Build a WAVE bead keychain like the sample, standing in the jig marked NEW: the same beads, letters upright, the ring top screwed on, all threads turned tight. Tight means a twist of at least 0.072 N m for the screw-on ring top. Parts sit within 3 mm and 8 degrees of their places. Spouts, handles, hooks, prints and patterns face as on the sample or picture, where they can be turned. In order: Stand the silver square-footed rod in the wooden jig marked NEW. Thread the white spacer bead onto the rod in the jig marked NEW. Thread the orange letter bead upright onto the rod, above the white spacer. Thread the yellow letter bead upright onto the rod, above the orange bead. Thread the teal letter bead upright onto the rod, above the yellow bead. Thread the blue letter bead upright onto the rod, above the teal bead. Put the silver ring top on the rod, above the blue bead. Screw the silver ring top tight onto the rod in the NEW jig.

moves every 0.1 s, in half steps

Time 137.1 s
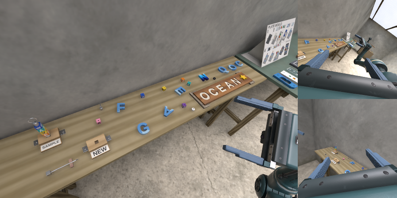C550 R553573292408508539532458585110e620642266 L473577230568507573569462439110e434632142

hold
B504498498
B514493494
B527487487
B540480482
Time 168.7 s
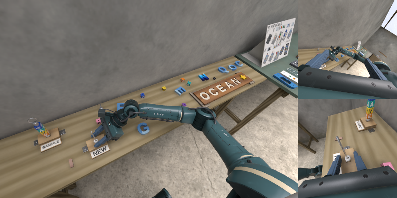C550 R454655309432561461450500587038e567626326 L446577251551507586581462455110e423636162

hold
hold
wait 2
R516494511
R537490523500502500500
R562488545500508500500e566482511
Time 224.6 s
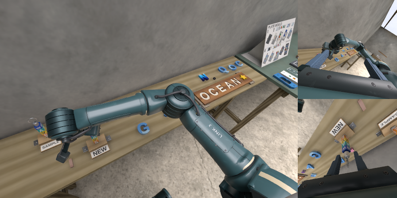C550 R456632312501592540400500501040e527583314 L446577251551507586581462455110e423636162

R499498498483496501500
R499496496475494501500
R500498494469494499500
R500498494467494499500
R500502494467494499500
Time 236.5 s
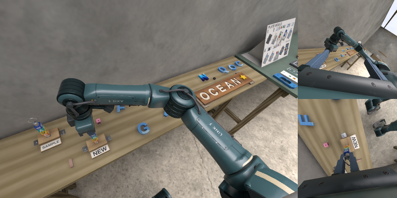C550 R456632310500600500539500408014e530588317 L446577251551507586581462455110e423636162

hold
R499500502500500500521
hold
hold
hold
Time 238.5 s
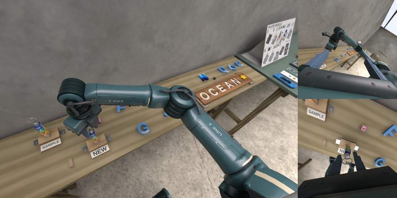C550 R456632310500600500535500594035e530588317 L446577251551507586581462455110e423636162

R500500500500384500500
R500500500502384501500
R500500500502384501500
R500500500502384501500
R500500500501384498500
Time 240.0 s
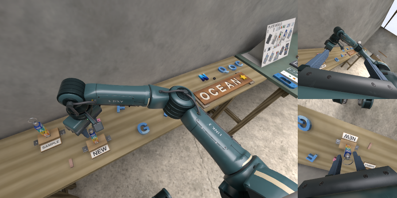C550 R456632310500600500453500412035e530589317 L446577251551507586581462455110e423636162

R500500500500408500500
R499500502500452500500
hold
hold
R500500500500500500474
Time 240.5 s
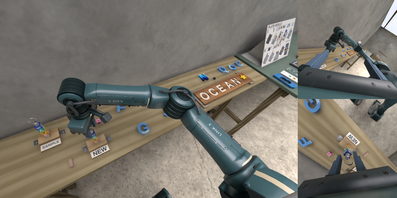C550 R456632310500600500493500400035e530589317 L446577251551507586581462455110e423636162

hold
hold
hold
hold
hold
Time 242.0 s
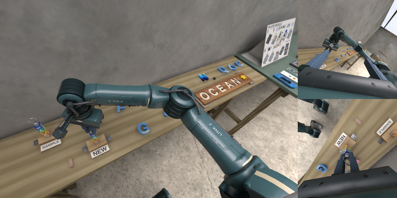C550 R456632310500600500401500515014e530588317 L446577251551507586581462455110e423636162

R499500502499616502500
R499500502499618502500
R499500502499618502500
R500500500500616500500
R500500500500616500500
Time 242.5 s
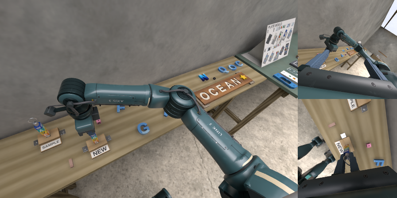C550 R456632310500600500473500596014e530588317 L446577251551507586581462455110e423636162

R500500500500616500500e500504500
R500500500500616500500
R500500500500616500500
R500500500500616500500
R500500500500616500500
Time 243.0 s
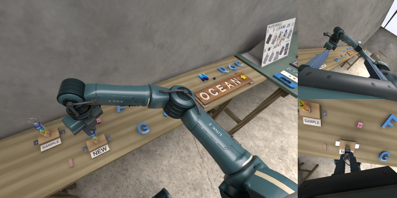C550 R456633310500600500569500572014e530588317 L446577251551507586581462455110e423636162

R500500500499616502500
R500500500499616502500
R500500500498616499500
R500500500498618499500
R500500500500618500500
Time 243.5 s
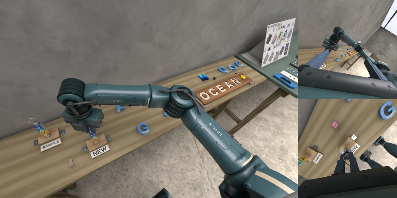C550 R456633310500600500597500477014e530588317 L446577251551507586581462455110e423636162

R500500500500616500500e502506501
R500500500498616499500
R500500500498616501500
R500500500499590502500
R500500500500546500500
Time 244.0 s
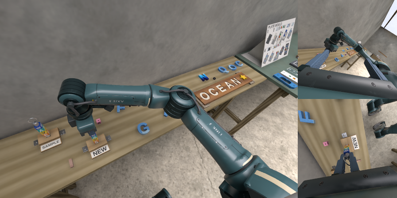C550 R456633310500600500541500409014e530589318 L446577251551507586581462455110e423636162

hold
R500500500500502500500
hold
hold
R500500500500500500521
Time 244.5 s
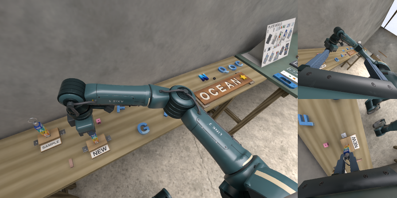C550 R456633310500600500539500408014e530589318 L446577251551507586581462455110e423636162

hold
hold
hold
hold
hold
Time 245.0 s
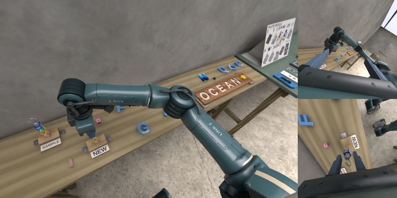C550 R456633310500600500539500408035e530589318 L446577251551507586581462455110e423636162

R500500500500474500500
R500500500500430500500
R500500500500398500500
R500500500502386499500
R500500500502384499500
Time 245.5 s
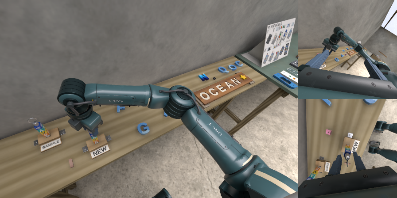C550 R456633310500600500590500457035e530589317 L446577251551507586581462455110e423636162

R500500500502384501500
R500500500500384500500
R500500500500384500500
R498500499500384500500
R500500500502384501500
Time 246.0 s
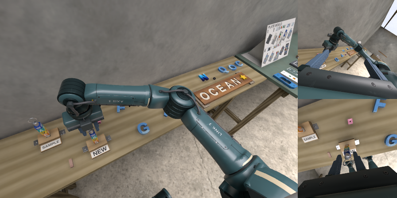C550 R456633310500600500583500556035e530589317 L446577251551507586581462455110e423636162

R500500500502384501500
R500500500502384499500
R500500500501384498500
R500498500500384500500
R499498502500384500500
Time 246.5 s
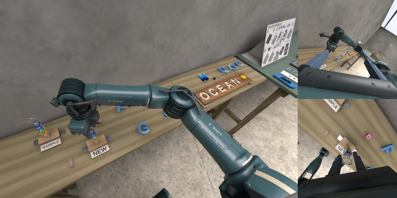C550 R456632310500600500494500600035e530589317 L446577251551507586581462455110e423636162

R500500500502384501500
R500500500502384501500
R500500500500382500500
R500500500501382498500
R500502500501384498500
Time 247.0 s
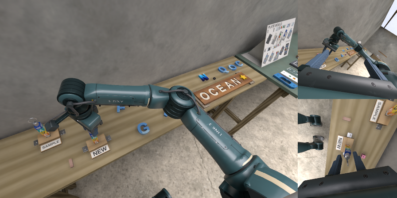C550 R456632310500600500411500545035e530589317 L446577251551507586581462455110e423636162

R500500500502384501500
R500500500500384500500
R500500500500384500500
R500500500500384500500
R500500500502384501500
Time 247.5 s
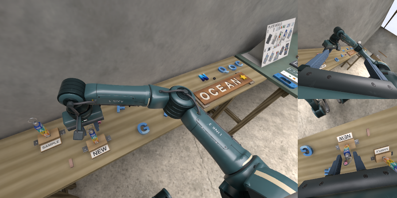C550 R456632310500600500416500446035e530589317 L446577251551507586581462455110e423636162

R500500500502384501500
R500500500502384499500
R500500500501384498500
R500500500501408498500
R500500500500452500500
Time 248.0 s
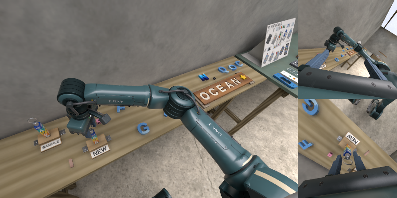C550 R456633310500600500492500400035e530589317 L446577251551507586581462455110e423636162

hold
hold
R500500500500502500474
hold
R500500500500500500500
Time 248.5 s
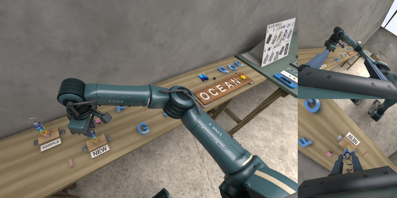C550 R456633310500600500493500400022e530589317 L446577251551507586581462455110e423636162

hold
hold
hold
R500500500500526500500
R500500500500570500500
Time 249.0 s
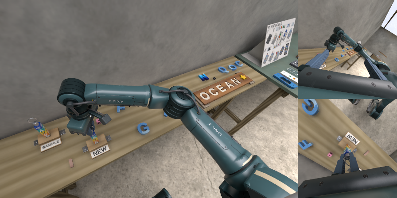C550 R456633310500600500481500402014e530589317 L446577251551507586581462455110e423636162

R500500500500602500500
R500500500500614500500
R500500500500616500500
R499500502500616500500
R499500502500616500500
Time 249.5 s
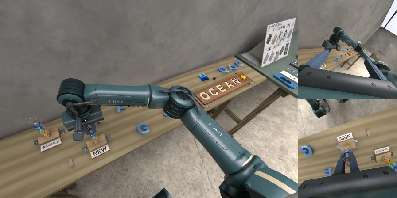C550 R456633310500600500407500464014e530589317 L446577251551507586581462455110e423636162

R500500500499616502500
R500500500499616502500
R500500500499616502500
R500500500498616499500
R500500500498616499500
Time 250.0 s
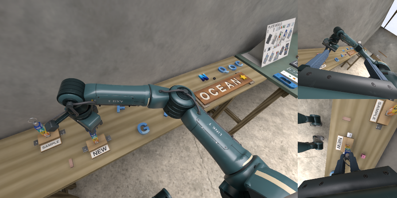C550 R456633310500600500422500562014e530588317 L446577251551507586581462455110e423636162

R500500500499616502500
R500500500499616502500
R500500500500616500500
R500500500498618499500e498506499
R500500500500616500500
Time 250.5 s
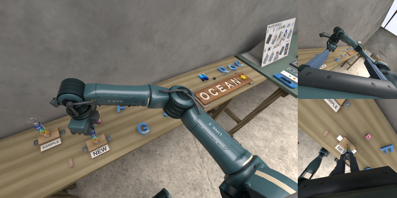C550 R456633310500600500514500599014e530588317 L446577251551507586581462455110e423636162

R500500500499616502500
R500500500499616502500
R500500500500616500500
R500500500498616499500
R500500500498616499500
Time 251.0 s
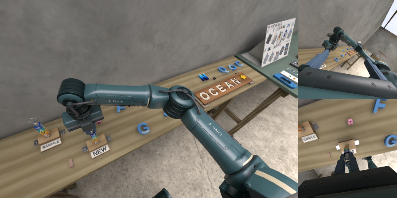C550 R456633310500600500592500539014e530589317 L446577251551507586581462455110e423636162

R500500500499618502500
R500500500499618502500
R500500500499616502500
R498500499500616500500
R498500499500616500500
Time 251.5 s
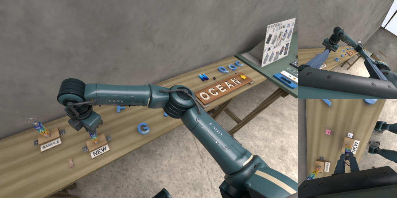C550 R456633310500600500586500448014e530588317 L446577251551507586581462455110e423636162

R500500500499616502500
R500500500499592502500
R500500500500548500500
R500500500500514500500
hold
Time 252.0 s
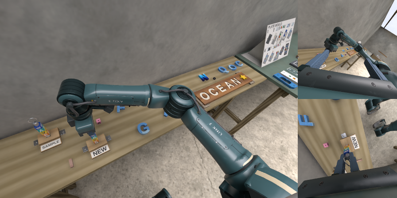C550 R456633310500600500539500408014e530588317 L446577251551507586581462455110e423636162

hold
R500500500500500500521
hold
hold
hold
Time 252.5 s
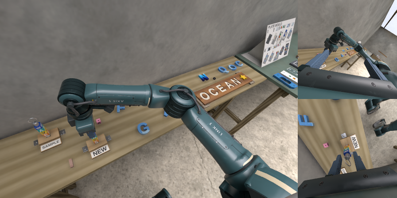C550 R456633310500600500539500408035e530588318 L446577251551507586581462455110e423636162

R498500499500492500500
R498500499500452500500
R500500500500410500500
R500500500500390500500
R500500500502386501500
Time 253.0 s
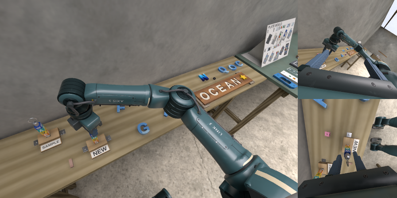C550 R456633310500600500585500448035e530588317 L446577251551507586581462455110e423636162

R500500500502384501500
R500500500502382499500
R500500500502384499500
R500500500500384500500
R501500502500384500500
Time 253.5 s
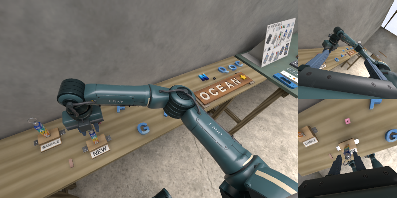C550 R456633310500600500588500547035e530588317 L446577251551507586581462455110e423636162

R501500502500384500500
R500500500502384501500
R501500498502384501500
R500500500502384501500
R500500500501384498500
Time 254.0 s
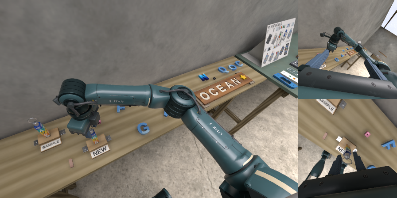C550 R456633310500600500504500600035e530589318 L446577251551507586581462455110e423636162

R498500499501384498500
R498500499500382500500
R500500500502382501500
R502500501502384501500
R500500500500384500500
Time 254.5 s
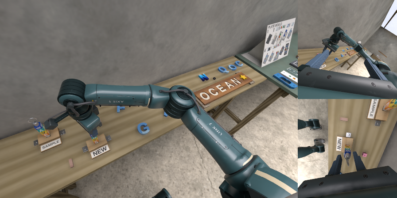C550 R456633310500600500416500554035e530589318 L446577251551507586581462455110e423636162

R500500500501384498500
R500500500501384498500
R500500500502384501500
R500500500500384500500
R500500500500384500500
